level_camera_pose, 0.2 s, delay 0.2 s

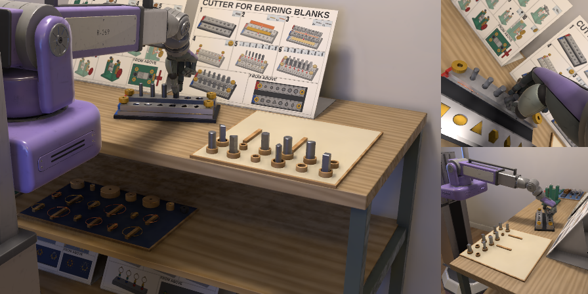R -112 561 1851, 0 100 2, 13 -2 99, 9, tips 15 36 122, 23 61 122, 7 60 123, -8 29 67, -17 31 59. Base. Camera 626, 0 37 93, 100 -1 0
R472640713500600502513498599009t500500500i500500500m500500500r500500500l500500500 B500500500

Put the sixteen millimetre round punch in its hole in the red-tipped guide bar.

R472640713500600502513498599011t500499500i500501500m500501500r499500500l501500500
